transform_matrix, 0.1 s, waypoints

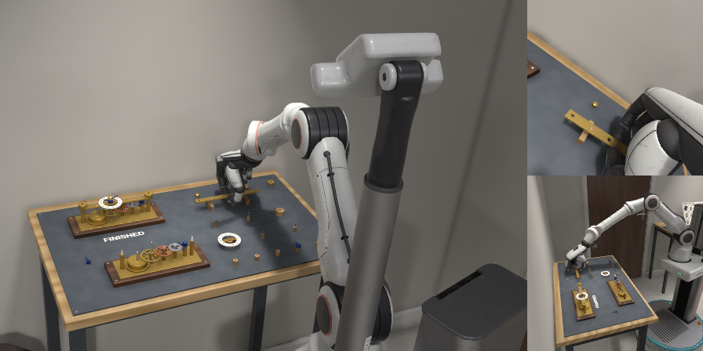R 769 -289 15, 0 1 -100, 96 -27 0, 1, tips 25 49 154, 26 81 157, 9 62 90, -14 59 81, -31 59 73. Base. Camera -537 833 1067, 63 -60 -49, -66 -75 8
matrix: 0.269 0.963 0.000 0.769 0.963 -0.269 0.008 -0.289 0.007 -0.002 -1.000 0.015; gripper: 0.001; thumb: 0.025 0.049 0.154; index: 0.026 0.081 0.157; middle: 0.009 0.062 0.090; ring: -0.014 0.059 0.081; little: -0.031 0.059 0.073
base: 0.000 0.000 0.000

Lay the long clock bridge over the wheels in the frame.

matrix: 0.272 0.962 0.000 0.761 0.962 -0.272 0.005 -0.256 0.005 -0.002 -1.000 0.039; gripper: 0.000; thumb: 0.026 0.055 0.152; index: 0.027 0.074 0.153; middle: 0.009 0.064 0.088; ring: -0.014 0.061 0.079; little: -0.030 0.059 0.073
